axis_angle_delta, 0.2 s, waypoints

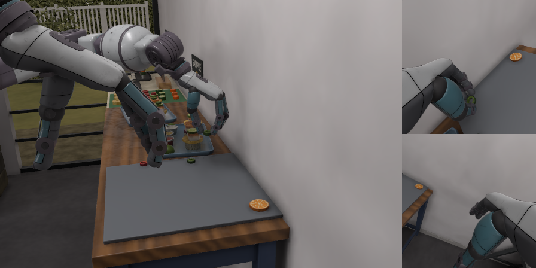R 582 -329 312, 1 0 -100, 100 0 1, 119, tips 21 -14 152, 30 130 154, 6 130 155. L 782 257 144, 0 0 -100, -99 17 0, 18, tips 21 -37 153, 33 -75 155, 9 -74 154. Camera 679 -805 496, 7 94 -33, 100 -9 -3

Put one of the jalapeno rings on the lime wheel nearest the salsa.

right position: 0.0 0.0 0.0; rotation: -0.26 0.95 -0.15 0.9; thumb: 0.0 0.0 0.0; index: 0.0 0.0 0.0; middle: 0.0 0.0 0.0
left position: -1.0 6.4 -0.1; rotation: 0.54 0.82 0.18 0.6; gripper: 0.3; thumb: 0.0 -0.3 -0.1; index: 0.0 0.2 -0.1; middle: 0.0 0.1 0.0
